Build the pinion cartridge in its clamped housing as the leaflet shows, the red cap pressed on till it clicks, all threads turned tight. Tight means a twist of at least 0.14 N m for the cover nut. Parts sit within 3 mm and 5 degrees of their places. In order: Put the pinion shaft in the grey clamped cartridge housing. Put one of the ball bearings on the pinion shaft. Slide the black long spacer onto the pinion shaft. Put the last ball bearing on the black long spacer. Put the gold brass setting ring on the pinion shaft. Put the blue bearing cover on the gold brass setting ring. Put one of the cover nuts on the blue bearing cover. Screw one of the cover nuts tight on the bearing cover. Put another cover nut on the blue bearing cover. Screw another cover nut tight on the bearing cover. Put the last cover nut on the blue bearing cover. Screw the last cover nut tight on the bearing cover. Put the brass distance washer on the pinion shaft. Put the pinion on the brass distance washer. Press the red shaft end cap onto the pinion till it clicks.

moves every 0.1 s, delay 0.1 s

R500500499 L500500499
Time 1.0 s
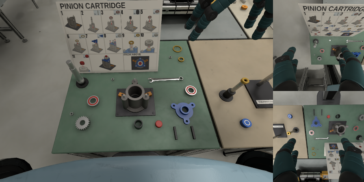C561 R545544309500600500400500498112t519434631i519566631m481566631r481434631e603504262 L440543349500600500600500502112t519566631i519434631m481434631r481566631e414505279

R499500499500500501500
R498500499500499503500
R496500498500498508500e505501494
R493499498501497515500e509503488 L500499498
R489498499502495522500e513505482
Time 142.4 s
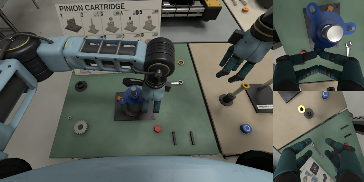C561 R570582312499600500451500413034t519475631i519525631m481525631r481475631e622546259 L512610299500600500512500599003t519509609i519490609m481495607r481505607e435557301

L492500491500570500500
L490500492500570500500
L489500494500570500500
L489500497500567500500
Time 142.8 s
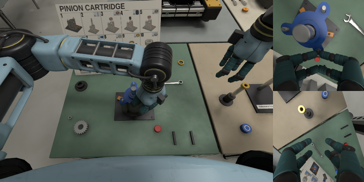C561 R570582312499600500451500413034t519475631i519525631m481525631r481475631e623546259 L510610296500600501580500560003t519509609i519490609m481495607r481505607e434556302

L491500499500548500500
L495500500
hold
L499500501500502500500
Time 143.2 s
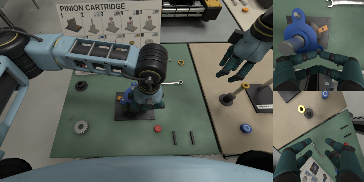C561 R570582312499600500451500413034t519475631i519525631m481525631r481475631e623546259 L508610295500600501600500504003t519509609i519490609m481495607r481505607e432554302

hold
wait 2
L500500501499497500500t500493495i500511492m500507494r500492494
L501500501499492500500t500499500i500500499m500499500r500499500
L504500502500473500500t500502500i500498500m500498500r500502500
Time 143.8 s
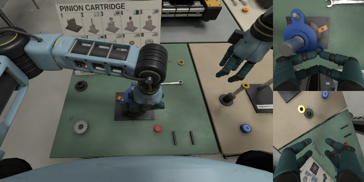C561 R570582312499600500451500413034t519475631i519525631m481525631r481475631e623546259 L508610295500600501600500502003t519509609i519490609m481495607r481505607e431554302

L507500503500452500500t500505500i500495500m500496500r500504500
L509500504500436500500i500495500r500504499
L509500504500430500500
L507500506501429500500i500499500m500497500r500504500
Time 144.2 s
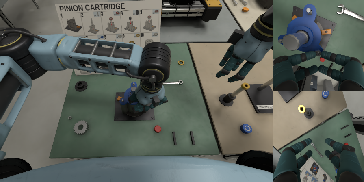C561 R570582312499600500451500413034t519475631i519525631m481525631r481475631e623546259 L509610295500600500594500534009t519512609i519487609m481492607r481508608e434555301

L505500508501428500500i500501500m500497501r500504501
L503499510501428499500m500497501
L501499510500428499500m500497501r500503501
L499499510500428499500m500498501r500502501
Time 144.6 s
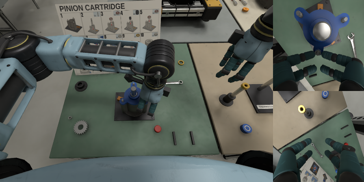C561 R570582312499600500451500413034t519475631i519525631m481525631r481475631e623546259 L512610298499600500530500596012t519514609i519485609m481488608r481512608e436557301

L497500510500432500500
L497500507500451500500
L498500503500473500500
hold
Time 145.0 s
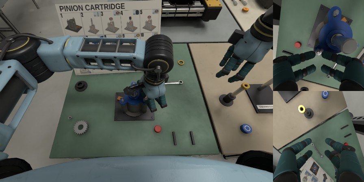C561 R570582312499600500451500413034t519475631i519525631m481525631r481475631e623546259 L512610302500600500456500590012t519514609i519486609m481486608r481514608e435558301

hold
hold
hold
L499499499500502500500t500495500i500505500m500504501r500496501
L499499499500503500500
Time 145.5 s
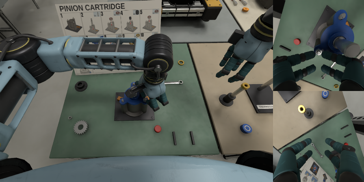C561 R570582312499600500451500413034t519475631i519525631m481525631r481475631e623546259 L512610302500600500448500585012t519514609i519486609m481486609r481514609e435558301

L499499499500504500500t500495500i500505500m500505500r500495500
L499500498501505500500t500501500i500505500m500505500r500495500
L500500498501505500500t500501500i500501500m500505500r500495500
L500501498500509500500m500505500r500495500
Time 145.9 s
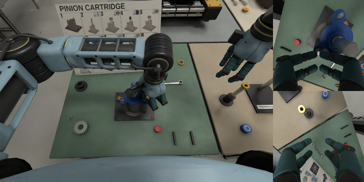C561 R570582312499600500451500413034t519475631i519525631m481525631r481475631e623546259 L512610302500600500452500587004t519510609i519490610m481491609r481509609e435558301

L500501496500526500500t500494497i500507495m500505495r500495495
L500500492500546500500t500490493i500513489m500511489r500489489
L500500489500561500500t500487489i500518483m500515483r500485483
L498500488500568500500m500514486r500486486
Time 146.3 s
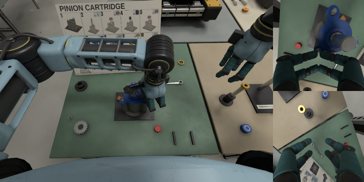C561 R570582312499600500451500413034t519475631i519525631m481525631r481475631e623546259 L512610301500600500474500597003t519510609i519490609m481495608r481506608e436558301

L496500489500570500500i500519483
L494500489500570500500
L492500491500570500500
L491500493499570500500
